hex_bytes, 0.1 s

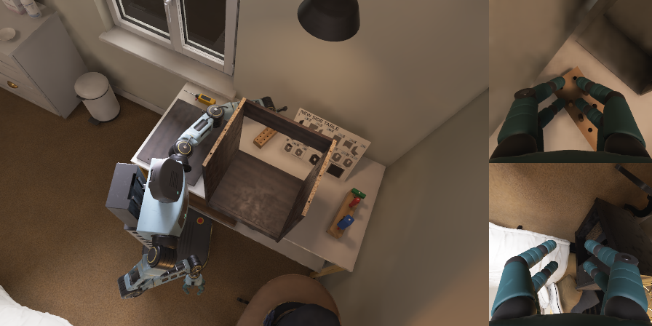R -120 1829 65, -4 87 -50, 100 0 -8, 40, tips 19 -28 131, 19 28 131, -19 28 131, -19 -28 131. L 330 1640 1001, 40 91 8, 21 0 -98, 15, tips 19 15 131, 19 -15 131, -19 -15 131, -19 15 131. Base. Camera 2448, 7 91 40, 100 -8 0

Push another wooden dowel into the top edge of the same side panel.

800800800800800800A4D8008008008008008008008008008008008008017FE805800800800DDA800800800800800800800800800800800800800800800
